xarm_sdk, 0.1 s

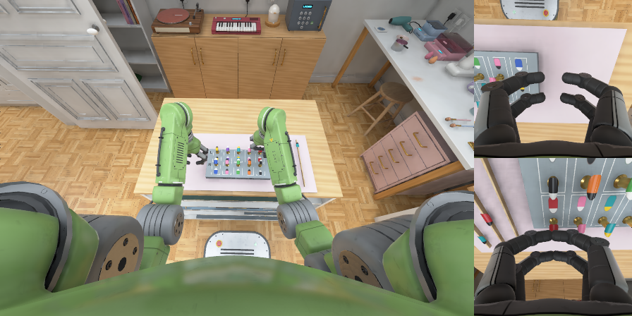R 530 -102 91, 25 0 -97, 0 100 0, 0, tips 19 -7 130, 18 4 130, -18 6 131, -18 -6 131. L 436 193 111, -8 0 -100, 0 100 0, 23, tips 18 20 131, 18 -20 131, -18 -19 131, -18 20 131. Base. Camera 98 2 750, 48 1 -87, 2 -100 0
right.set_servo_cartesian([529.6, -102.2, 91.0, -180.0, 14.3, -179.9])
right.set_gripper_position(0)
right.move_thumb(18.7, -6.8, 130.3)
right.move_index(18.4, 4.3, 130.3)
right.move_middle(-18.4, 5.7, 130.7)
right.move_ring(-18.4, -5.6, 130.7)
left.set_servo_cartesian([435.5, 192.8, 111.1, -179.8, -4.4, -179.9])
left.set_gripper_position(157)
left.move_thumb(18.4, 19.7, 130.5)
left.move_index(18.4, -19.5, 130.6)
left.move_middle(-18.4, -19.3, 130.7)
left.move_ring(-18.4, 19.7, 130.8)
base.move(0.0, 0.0, 0.0)

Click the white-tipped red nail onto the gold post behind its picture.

right.set_servo_cartesian([534.9, -112.0, 89.9, -179.9, 12.7, -179.9])
right.move_thumb(18.6, -1.0, 127.0)
right.move_index(18.4, -4.3, 125.3)
right.move_middle(-18.4, -4.0, 124.9)
right.move_ring(-18.4, 4.1, 124.9)
left.set_servo_cartesian([435.9, 192.7, 110.9, -179.8, -4.4, -179.9])
left.set_gripper_position(161)
left.move_thumb(18.4, 20.2, 130.4)
left.move_index(18.4, -19.7, 130.5)
left.move_middle(-18.4, -19.8, 130.6)
left.move_ring(-18.4, 20.1, 130.8)
base.move(-0.1, 0.0, 0.0)
